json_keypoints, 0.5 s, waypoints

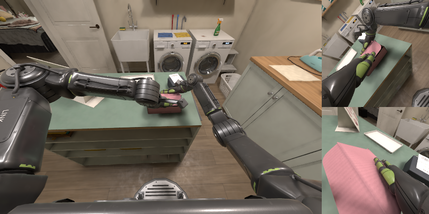R 595 -66 890, -32 27 -91, 82 55 -12, 32, tips 61 102 73, 27 145 94, 4 153 102, -18 144 98, -40 123 85. L 403 -6 1002, -12 4 -99, -95 30 12, 30, tips 55 -104 74, 27 -144 97, 5 -154 102, -18 -145 97, -40 -123 85. Base. Head -1 49. Camera 102 -2 1410, 66 -1 -75, -1 -100 0
{"right": {"points": [632.9, -98.5, 999.4, 573.2, -80.1, 893.7, 615.8, -51.5, 887.3], "thumb": [61.2, 102.3, 72.7], "index": [27.0, 145.1, 94.4], "middle": [4.0, 152.9, 102.4], "ring": [-18.2, 144.4, 98.1], "little": [-39.9, 122.6, 84.7]}, "left": {"points": [417.1, -10.0, 1120.7, 379.2, 1.6, 1004.7, 426.6, -13.2, 998.5], "thumb": [55.3, -103.7, 74.2], "index": [27.1, -143.6, 96.8], "middle": [4.9, -153.7, 101.5], "ring": [-17.5, -144.6, 97.4], "little": [-40.2, -123.2, 84.8]}, "base": [0.0, 0.0, 0.000], "head": [-0.014, 0.851]}

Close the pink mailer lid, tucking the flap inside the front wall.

{"right": {"points": [633.1, -96.5, 992.6, 573.9, -78.5, 887.2, 612.1, -52.9, 880.4], "thumb": [50.1, 104.9, 75.9], "index": [25.3, 139.7, 101.0], "middle": [4.1, 152.9, 102.4], "ring": [-17.8, 144.9, 97.2], "little": [-40.4, 122.9, 85.1]}, "left": {"points": [417.0, -15.4, 1121.2, 379.3, -4.2, 1005.0, 426.8, -19.1, 999.0], "thumb": [54.8, -103.9, 74.3], "index": [27.7, -143.3, 97.0], "middle": [5.2, -154.0, 101.2], "ring": [-17.2, -144.2, 98.0], "little": [-40.3, -123.2, 84.8]}}
